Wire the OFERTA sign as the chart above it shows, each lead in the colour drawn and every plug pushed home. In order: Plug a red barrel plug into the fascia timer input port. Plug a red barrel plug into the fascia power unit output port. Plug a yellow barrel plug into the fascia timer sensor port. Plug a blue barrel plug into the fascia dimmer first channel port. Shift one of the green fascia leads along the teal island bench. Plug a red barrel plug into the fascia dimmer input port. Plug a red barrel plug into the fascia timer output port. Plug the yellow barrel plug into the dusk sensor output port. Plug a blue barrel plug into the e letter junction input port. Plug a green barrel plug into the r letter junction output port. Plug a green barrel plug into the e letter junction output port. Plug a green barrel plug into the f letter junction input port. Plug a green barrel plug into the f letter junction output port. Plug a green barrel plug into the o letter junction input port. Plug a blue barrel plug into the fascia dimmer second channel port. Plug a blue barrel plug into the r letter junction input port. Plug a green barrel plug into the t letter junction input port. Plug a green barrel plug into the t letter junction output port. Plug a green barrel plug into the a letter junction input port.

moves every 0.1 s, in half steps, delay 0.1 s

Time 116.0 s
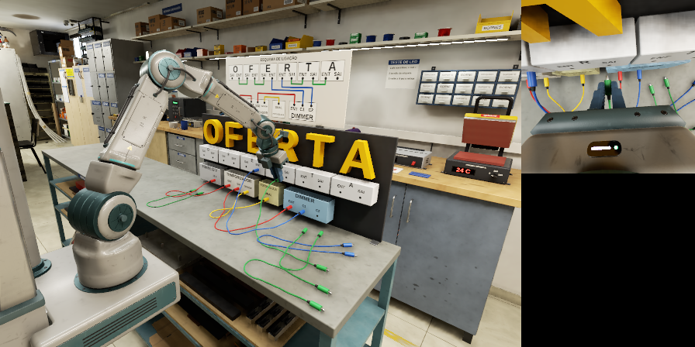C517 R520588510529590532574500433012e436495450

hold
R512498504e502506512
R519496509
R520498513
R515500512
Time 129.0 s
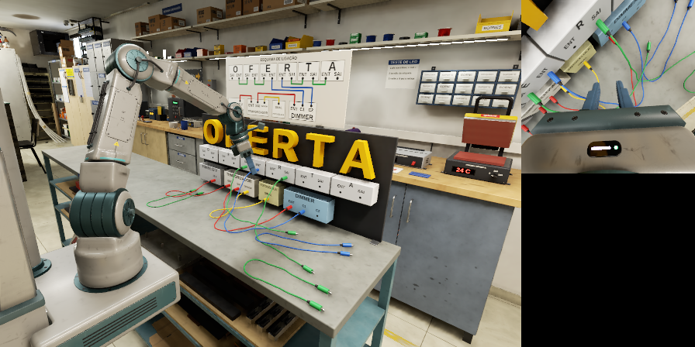C517 R499581506536593502509499400030e416492453

R572518417500524502500
R574526417
R571538421
R566554428500500500500
R559572439
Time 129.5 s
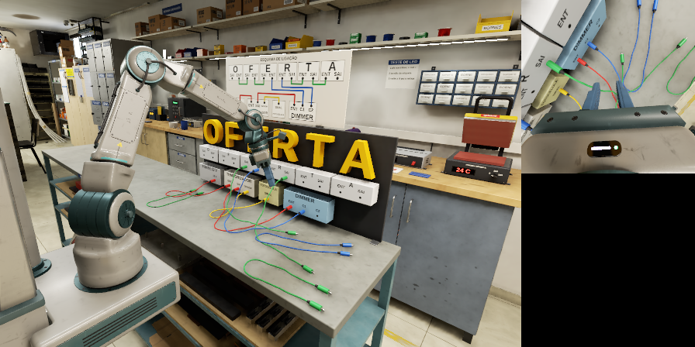C517 R517587485534594498496499400030e427493453

R547588454
R535596466
R523596479
R518584488
R513564496
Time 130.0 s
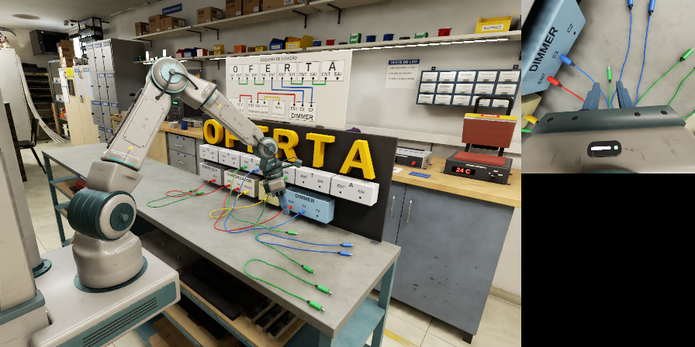C517 R526610476534594497496499400030e440501458

R510542499
hold
R500504500
hold
hold
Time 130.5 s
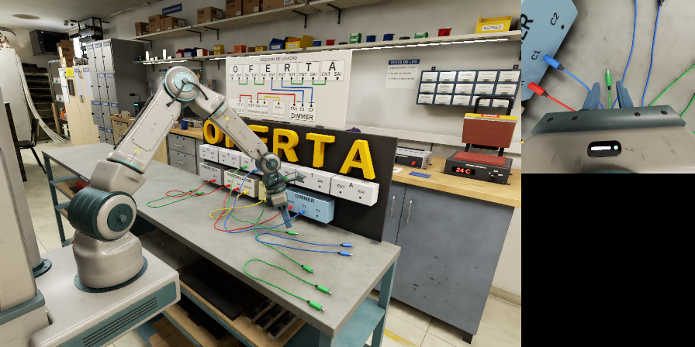C517 R528617476534594498496499400030e443504460

R506514499500500502500
R512528498499498504500
R515536496499498504500
R512534500
R508526499
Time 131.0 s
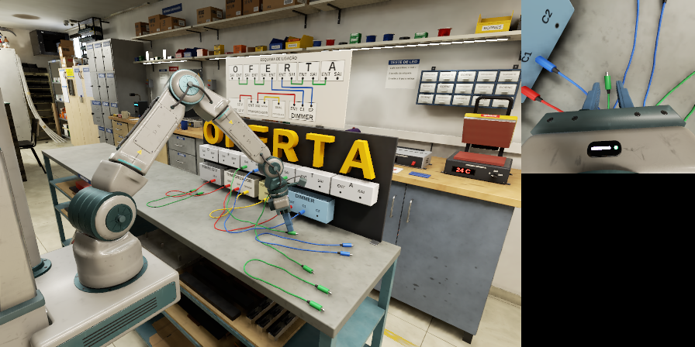C517 R530623475532595498497499400030e449507461

R506520501
R504510499
hold
hold
R500500500500500502491
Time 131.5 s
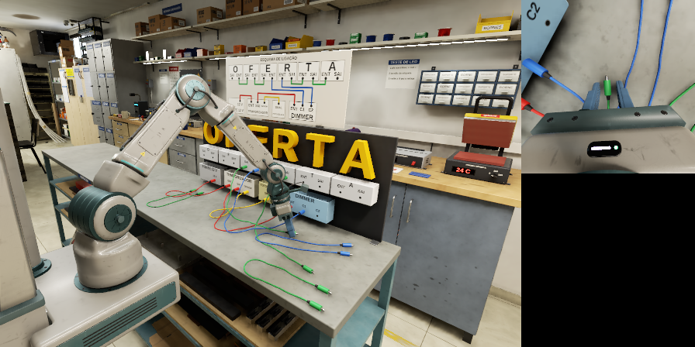C517 R531626475532595498497499400030e450509461

hold
hold
hold
R500498500500500500479
hold
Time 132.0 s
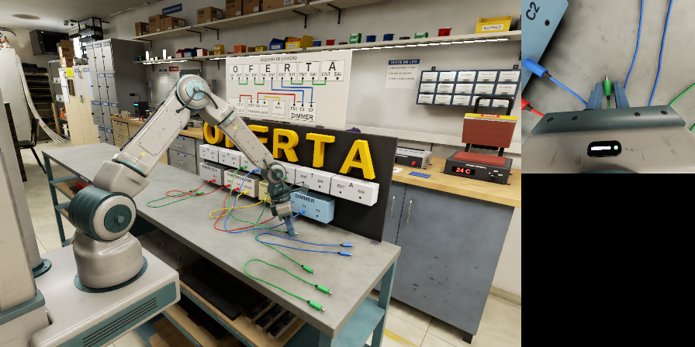C517 R531626475531595498497499400011e451509461

hold
hold
R500498500
R496482499
R490458497
R478430495
